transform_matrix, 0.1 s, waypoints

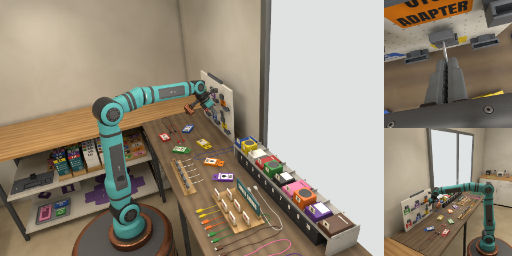R 746 187 980, 50 -1 -87, -3 -100 -1, 3. Camera 97 -1264 1759, 28 83 -48, 92 -37 -11
matrix: 0.867 -0.028 0.498 0.746 -0.028 -1.000 -0.009 0.187 0.498 -0.006 -0.867 0.980; gripper: 0.003

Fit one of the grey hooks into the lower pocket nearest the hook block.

matrix: 0.866 -0.033 0.499 0.750 -0.030 -0.999 -0.015 0.187 0.499 -0.002 -0.867 0.955; gripper: 0.000
